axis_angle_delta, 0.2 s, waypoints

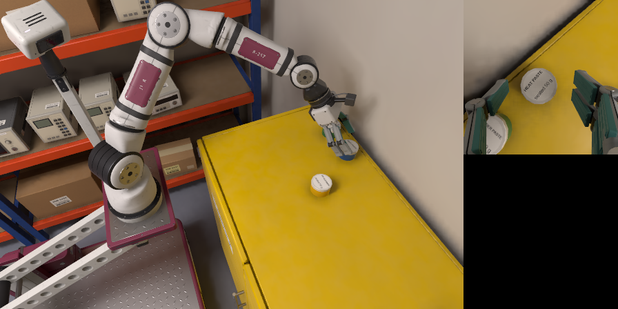R 961 -141 983, 42 -42 -80, -70 -71 1, 84. Camera 496 -637 1675, 15 63 -76, 94 -32 -8

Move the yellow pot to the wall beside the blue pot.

position: -2.8 -0.7 2.9; rotation: -0.18 0.01 -0.98 2.9
